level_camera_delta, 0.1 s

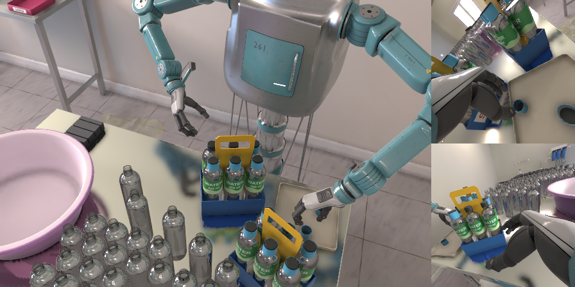R -36 837 933, 74 57 -34, -42 0 -91, 77, tips 15 1 124, 22 93 125, 4 92 125. L 293 912 613, 0 100 -1, 100 0 6, 41, tips 15 -19 124, 21 -75 125, 4 -75 125. Base. Camera 1003, 2 71 71, 100 -2 0

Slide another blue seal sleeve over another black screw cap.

R500500500500500500501t500499499i500500500m500500500 L500516501501500499500t500499500m500500500 B500500500
